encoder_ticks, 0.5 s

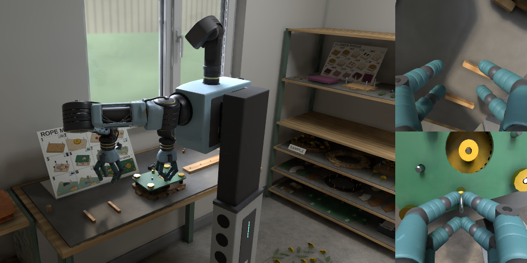R joints 53 14 -93 117 -128 95 41, 249 26 92, 0 0 -100, -49 -87 0, 0, tips 19 -7 131, 19 7 131, -19 5 130, -19 -6 130. L joints 99 62 -124 123 -102 65 -102, 379 240 125, 1 0 -100, -96 -27 0, 41, tips 19 29 131, 19 -29 131, -19 -29 131, -19 29 131. Torso joints 762. Base. Camera -686 1075 820, 56 -76 -34, -79 -61 4
2646,2213,986,3376,590,3130,2517,0,19,-7,131,19,7,131,-19,5,130,-19,-6,130,3170,2755,635,3442,890,2790,883,41,19,29,131,19,-29,131,-19,-29,131,-19,29,131,762,0,0,2048

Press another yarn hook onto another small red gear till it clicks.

2650,2212,992,3382,596,3138,2521,17,19,-19,131,19,19,130,-19,16,130,-19,-16,130,3169,2754,635,3441,890,2789,882,41,19,29,131,19,-29,131,-19,-28,131,-19,29,131,763,0,0,2048
